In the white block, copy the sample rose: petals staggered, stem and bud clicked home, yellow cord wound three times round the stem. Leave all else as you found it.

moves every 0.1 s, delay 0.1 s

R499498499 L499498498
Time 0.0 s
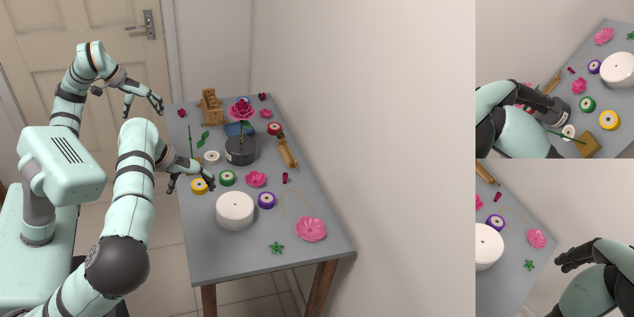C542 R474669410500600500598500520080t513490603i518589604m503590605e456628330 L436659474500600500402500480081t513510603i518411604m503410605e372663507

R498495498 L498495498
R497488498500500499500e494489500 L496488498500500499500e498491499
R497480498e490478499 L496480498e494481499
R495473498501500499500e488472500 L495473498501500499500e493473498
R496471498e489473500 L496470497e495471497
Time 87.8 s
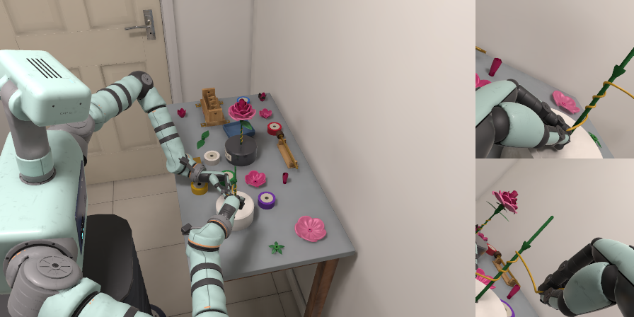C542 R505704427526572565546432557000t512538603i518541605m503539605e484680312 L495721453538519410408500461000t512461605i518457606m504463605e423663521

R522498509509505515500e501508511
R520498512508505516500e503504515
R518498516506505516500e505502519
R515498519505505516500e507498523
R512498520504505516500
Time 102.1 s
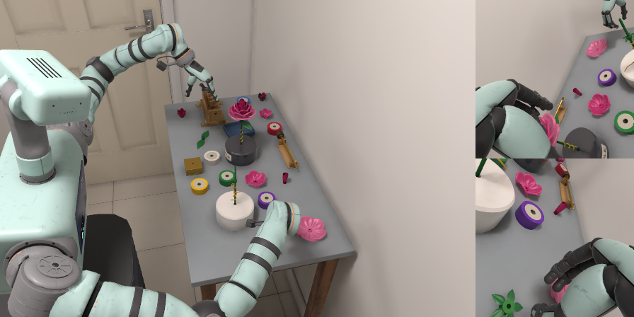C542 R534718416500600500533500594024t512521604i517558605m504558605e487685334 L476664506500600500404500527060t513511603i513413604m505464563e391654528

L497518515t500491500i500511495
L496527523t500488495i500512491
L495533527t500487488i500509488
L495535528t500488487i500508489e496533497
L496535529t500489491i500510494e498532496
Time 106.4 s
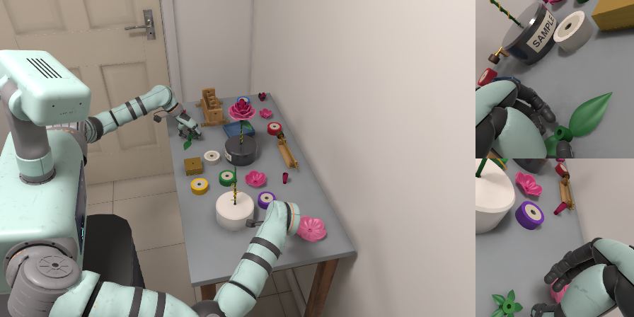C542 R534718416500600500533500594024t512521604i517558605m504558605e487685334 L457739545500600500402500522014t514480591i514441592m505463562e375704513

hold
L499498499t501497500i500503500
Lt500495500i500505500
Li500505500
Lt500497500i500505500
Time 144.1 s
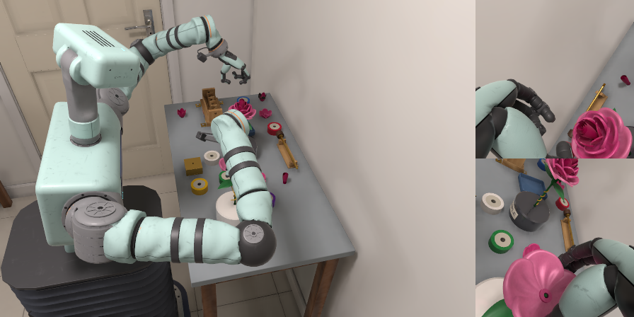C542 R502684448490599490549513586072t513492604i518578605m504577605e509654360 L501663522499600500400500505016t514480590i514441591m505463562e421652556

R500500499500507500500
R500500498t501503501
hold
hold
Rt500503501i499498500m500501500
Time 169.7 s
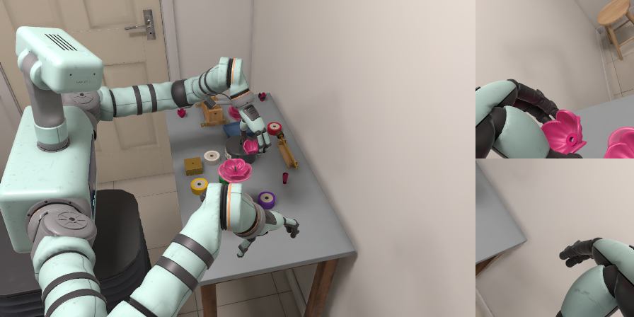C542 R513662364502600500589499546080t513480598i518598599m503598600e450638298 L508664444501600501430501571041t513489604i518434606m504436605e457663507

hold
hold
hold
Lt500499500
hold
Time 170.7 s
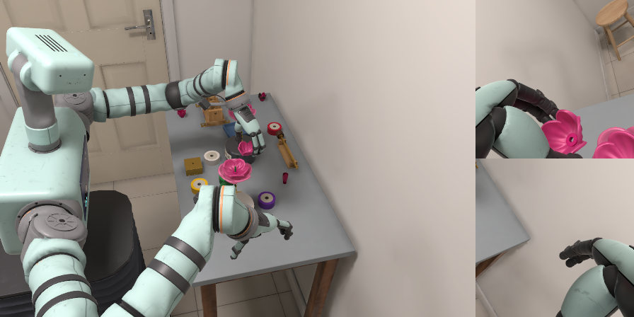C542 R515663365500600500589500546080t513480598i518598599m503598600e449638298 L510666445500600500430500571041t513489604i518434606m504436605e455664507

hold
hold
hold
hold
hold
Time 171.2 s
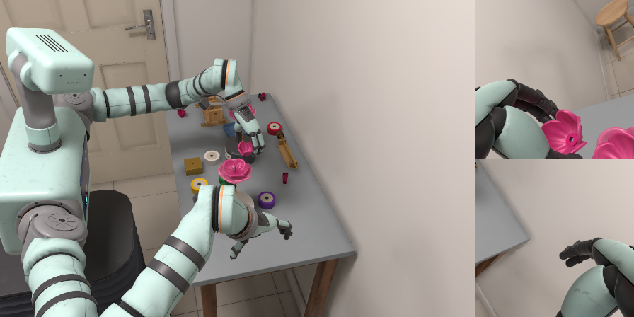C542 R514663365500600500589500546080t513480598i518598599m503598600e449638298 L510665445500600500430500571041t513489604i518434606m504436605e455664507

hold
hold
L498499502
L498499502
hold
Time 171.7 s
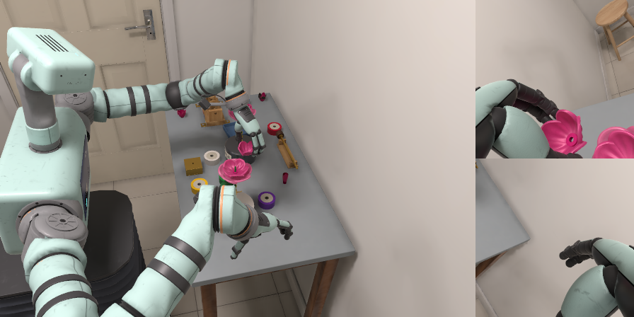C542 R514663365500600500589500546080t513480598i518598599m503598600e449638298 L510666445500600500430500571041t513489604i518434606m504436605e455664507

hold
L485516504502500501500
L474532506504500502500
L479530506504500502500
L490521503
L496512501500497500500
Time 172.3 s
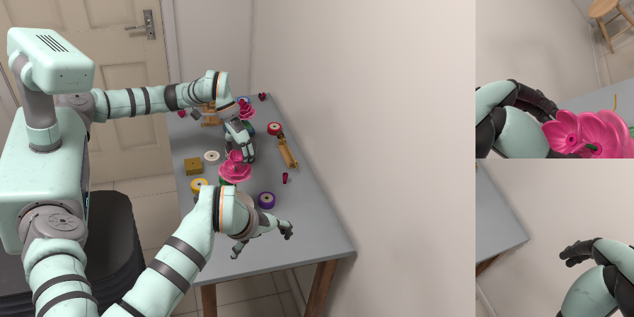C542 R514663365500600500589500546080t513480598i518598599m503598600e449638298 L502677447498600505430495571041t513489604i518434606m504436605e451671513

L498505500500493500500
L499501501500489501500e500500499
L499499501500485500500
L499499501500483500500
L499500502500482500500
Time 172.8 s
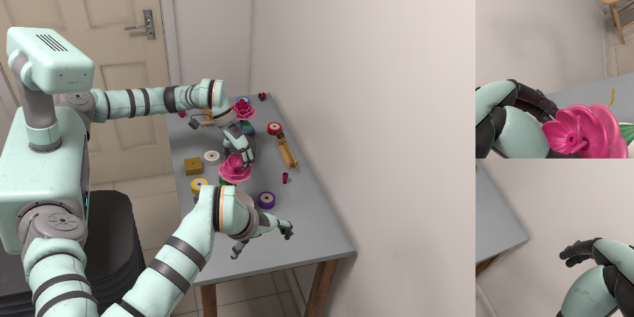C542 R514663365500600500589500546080t513480598i518598599m503598600e449638298 L502680447497600505417495556041t513489604i518434606m504436605e451670513

L499500502500482500500
L499499501500483499500
L499500501500486499500
L499501501500489500500
L498501501500494500500
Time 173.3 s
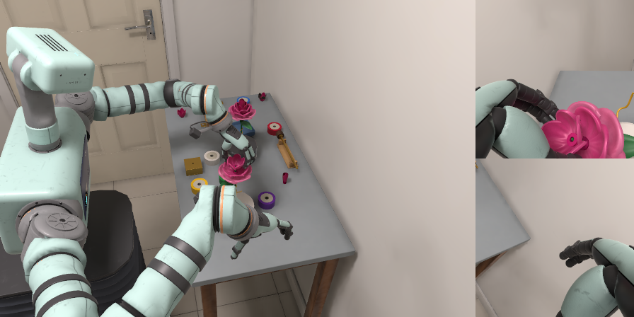C542 R514663365500600500589500546080t513480598i518598599m503598600e449638298 L502681447496600504404495528041t513489604i518434606m504436605e452665514

hold
hold
L499498501500500500500
L499499501
L499501500
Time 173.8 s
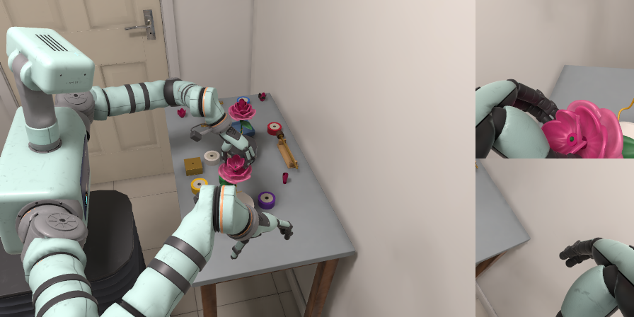C542 R514663365500600500589500546080t513480598i518598599m503598600e449638298 L502681447496600503403495525041t513489604i518434606m504436605e452665514

L499503500t500499500i500501500
Li500501500
Lt500501500i500499500m500499500
L498499501t500502500i500498500m500498500
Lt500503500i500497500m500497500
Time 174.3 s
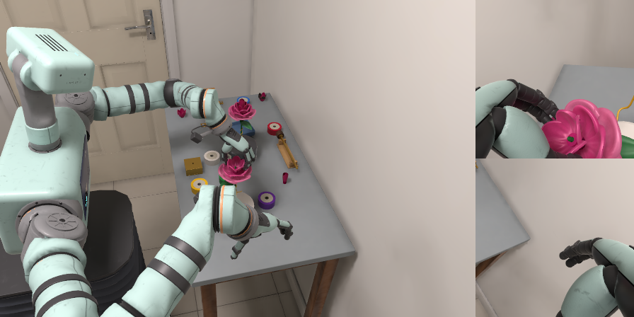C542 R514663365500600500589500546080t513480598i518598599m503598600e449638298 L503682447496600503403495525042t513489604i518434606m504436605e452666514

Lt500503500i500497500m500497500
Lt500506500i500494500m500493500
Lt500508500i500491500m500489500
Lt500506500
hold
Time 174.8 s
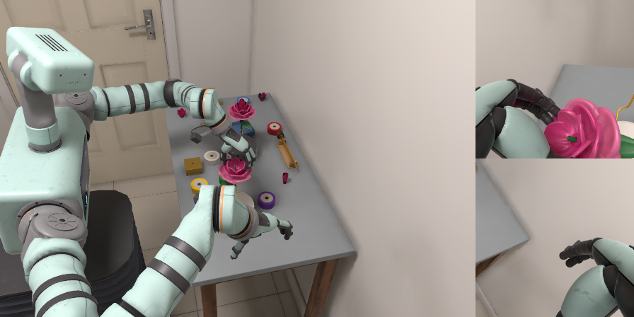C542 R514663365500600500589500546080t513480598i518598599m503598600e449638298 L502683447496600503403495525058t513497604i518425606m504426605e452666514

hold
hold
hold
hold
L499485501t500494500i500504500m500505500e503494497
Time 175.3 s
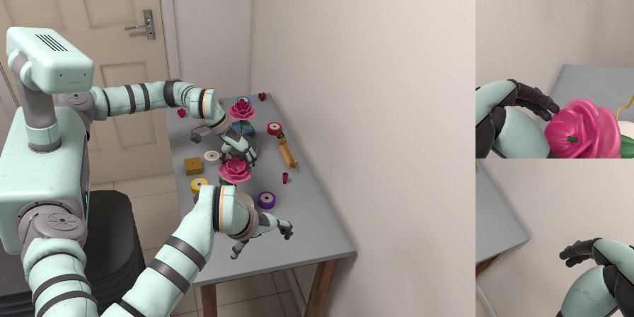C542 R514663365500600500589500546080t513480598i518598599m503598600e449638298 L502683447496600503403495525063t513499604i518423606m504423605e452666514

L498472504e503485499
L491474517t500494500m500505500e495486512
L485483531i500504500m500503500
L481498542499501500500t500496500i499502500
L479510547t500499500
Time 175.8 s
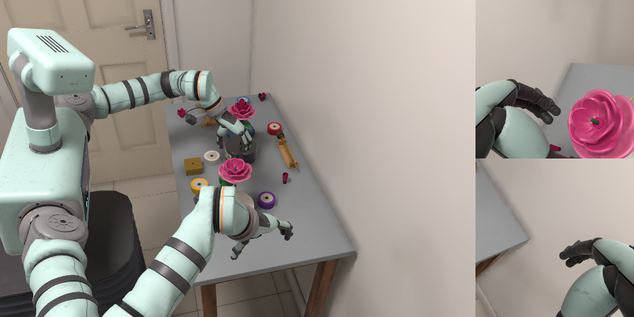C542 R514663365500600500589500546080t513480598i518598599m503598600e449638298 L498674459497600503403496525050t513492604i518429606m504429605e446661524

L479516547500501500500i500501500e464521534
L479516547500501500500t500501500e461523530
L479516546e458520528
L479517546500501501500e456518525
L479517547500502500500e454517522
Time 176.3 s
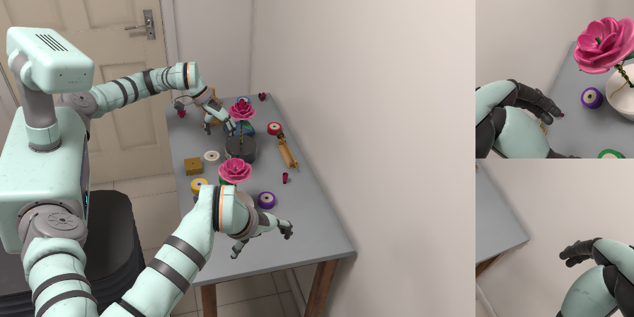C542 R514663365500600500589500546080t513480598i518598599m503598600e449638298 L487683484497600502404497527050t513492604i518429606m504429605e423672541

L479517547e453515518
L479517547e453514514
L479516547500501500500e454514510
L478517547e455515506
L479517547e459514502
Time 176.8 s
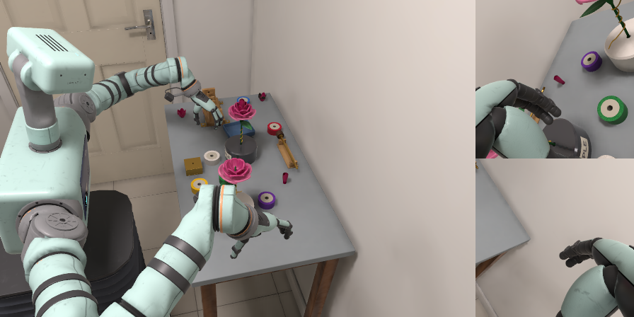C542 R514663365500600500589500546080t513480598i518598599m503598600e449638298 L476692510498600501404498529050t513492604i518429606m504429605e397681548

L479516547501501501500e464515499
L479517546
L479517546500501500500
L479517547e475515493
L479517547501501500500e481515492
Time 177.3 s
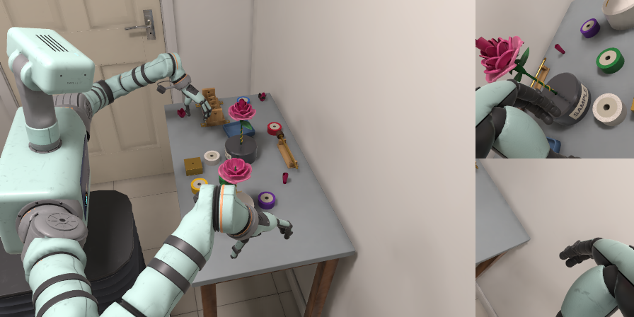C542 R514663365500600500589500546080t513480598i518598599m503598600e449638298 L465702536499600500405499531050t513492604i518429606m504429605e379689546

L479517546501501500500e485512493
L479517546e489509495
L479516546501501500500e493507496
L479516546e496505497
L479516546500501500500e500502498
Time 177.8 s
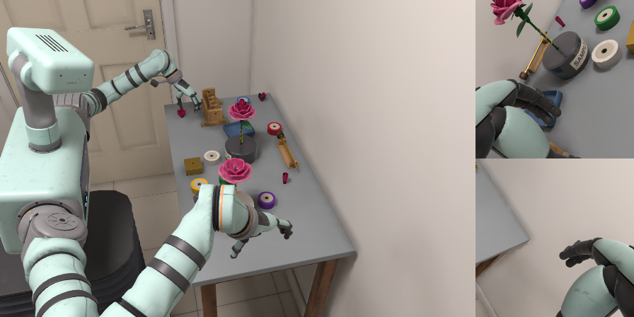C542 R514663365500600500589500546080t513480598i518598599m503598600e449638298 L455711561500600500406500533050t513492604i518429606m504429605e373694543

L479517546e504501500
L479516544e507500501
L483513537
L487510528501501500500
L491506518
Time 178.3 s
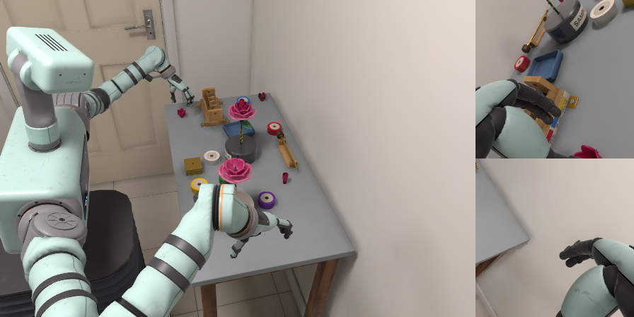C542 R514663366500600500589500546080t513480598i518598599m503598600e449638298 L446719583501600499406501535050t513492604i518429606m504429605e376693544

L493503511
L496501505
hold
hold
hold
hold
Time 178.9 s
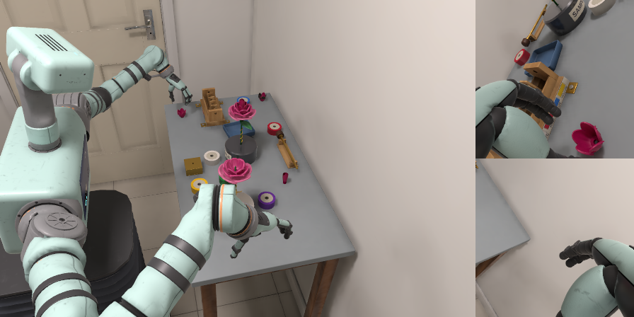C542 R514663365500600500589500546080t513480598i518598599m503598600e449638298 L444721586500600500406500535050t513492604i518429606m504429605e377693544

hold
L500498498
hold
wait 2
L501511497500493500500
L502524494500487500500
